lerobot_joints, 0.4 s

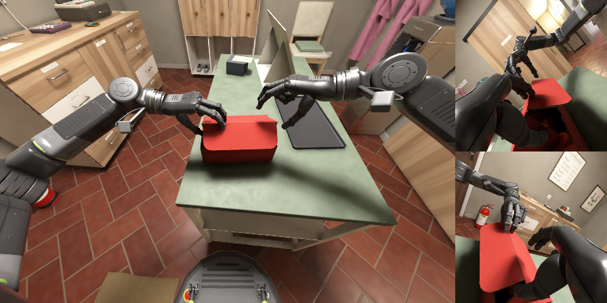R joints 89 60 -62 108 119 -49 -21, 497 -121 187, 7 48 -87, 41 78 46, 72, tips 15 3 125, 23 90 125, 6 90 125, -10 40 66, -21 39 60. L joints 80 46 -63 95 140 -55 -67, 495 49 143, 0 -64 -77, 8 76 -64, 66, tips 16 -6 124, 24 -86 125, 6 -89 125, -10 -41 60, -21 -41 55. Torso joints 170. Base. Head 0 41. Camera 168 0 443, 62 0 -78, 1 -100 0
{"right_j1.pos": 89.1, "right_j2.pos": 59.7, "right_j3.pos": -62.5, "right_j4.pos": 107.9, "right_j5.pos": 118.8, "right_j6.pos": -49.1, "right_j7.pos": -21.3, "right_grip.pos": 75, "right_thumb_x.pos": 14.9, "right_thumb_y.pos": 3.2, "right_thumb_z.pos": 124.6, "right_index_x.pos": 23.5, "right_index_y.pos": 90.4, "right_index_z.pos": 125.1, "right_middle_x.pos": 5.9, "right_middle_y.pos": 90.4, "right_middle_z.pos": 125.2, "right_ring_x.pos": -10.0, "right_ring_y.pos": 40.1, "right_ring_z.pos": 66.1, "right_little_x.pos": -21.5, "right_little_y.pos": 39.2, "right_little_z.pos": 59.6, "left_j1.pos": 80.2, "left_j2.pos": 45.9, "left_j3.pos": -63.1, "left_j4.pos": 95.1, "left_j5.pos": 140.1, "left_j6.pos": -54.6, "left_j7.pos": -66.7, "left_grip.pos": 69, "left_thumb_x.pos": 15.6, "left_thumb_y.pos": -6.4, "left_thumb_z.pos": 124.5, "left_index_x.pos": 24.0, "left_index_y.pos": -85.9, "left_index_z.pos": 125.3, "left_middle_x.pos": 5.9, "left_middle_y.pos": -88.9, "left_middle_z.pos": 125.0, "left_ring_x.pos": -9.8, "left_ring_y.pos": -41.0, "left_ring_z.pos": 60.3, "left_little_x.pos": -21.1, "left_little_y.pos": -40.5, "left_little_z.pos": 54.6, "t1.pos": 169.9, "forward.pos": 0.0, "left.pos": 0.0, "turn_left.pos": 0.0, "pan.pos": 0.3, "tilt.pos": 41.0}

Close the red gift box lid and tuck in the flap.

{"right_j1.pos": 100.6, "right_j2.pos": 58.3, "right_j3.pos": -72.1, "right_j4.pos": 116.1, "right_j5.pos": 95.5, "right_j6.pos": -48.3, "right_j7.pos": 15.8, "right_grip.pos": 76, "right_thumb_x.pos": 15.0, "right_thumb_y.pos": 3.0, "right_thumb_z.pos": 124.5, "right_index_x.pos": 23.5, "right_index_y.pos": 91.3, "right_index_z.pos": 125.4, "right_middle_x.pos": 6.0, "right_middle_y.pos": 91.4, "right_middle_z.pos": 125.1, "right_ring_x.pos": -10.0, "right_ring_y.pos": 40.0, "right_ring_z.pos": 65.7, "right_little_x.pos": -21.3, "right_little_y.pos": 39.4, "right_little_z.pos": 59.6, "left_j1.pos": 80.3, "left_j2.pos": 45.9, "left_j3.pos": -63.2, "left_j4.pos": 95.1, "left_j5.pos": 140.1, "left_j6.pos": -54.7, "left_j7.pos": -66.7, "left_grip.pos": 67, "left_thumb_x.pos": 14.7, "left_thumb_y.pos": -7.5, "left_thumb_z.pos": 124.5, "left_index_x.pos": 23.1, "left_index_y.pos": -84.9, "left_index_z.pos": 125.3, "left_middle_x.pos": 6.7, "left_middle_y.pos": -87.0, "left_middle_z.pos": 124.8, "left_ring_x.pos": -9.7, "left_ring_y.pos": -40.8, "left_ring_z.pos": 63.3, "left_little_x.pos": -21.3, "left_little_y.pos": -39.7, "left_little_z.pos": 57.5, "t1.pos": 169.9, "forward.pos": 0.0, "left.pos": 0.0, "turn_left.pos": 0.0, "pan.pos": 0.2, "tilt.pos": 41.1}
